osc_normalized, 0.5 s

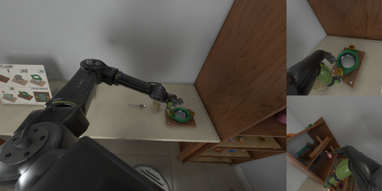R 207 -456 430, 80 47 -37, 53 -85 6, 96, tips 15 -12 123, 21 106 124, 4 106 125, -13 107 122, -28 104 102. L 491 56 112, -3 -24 -97, -98 17 -1, 51, tips 16 -14 124, 23 -80 126, 7 -80 125, -10 -41 62, -22 -40 56. Base. Head 29 47. Camera 90 37 620, 59 33 -73, 49 -87 0

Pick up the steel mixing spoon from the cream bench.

[-0.001, 0.003, 0.001, 0.000, 0.000, 0.000, -1.00, 0.000, 0.000, 0.000, 0.000, 0.000, 0.000, 0.000, 0.000, 0.000, 0.000, 0.000, 0.000, 0.000, 0.000, 0.000, -0.001, 0.005, 0.011, 0.000, 0.000, 0.000, -0.08, -0.001, 0.041, 0.004, -0.009, -0.051, 0.005, -0.004, 0.083, -0.041, 0.001, 0.006, 0.021, 0.000, 0.006, 0.014, 0.000, 0.000, 0.000, 0.000, 0.000]
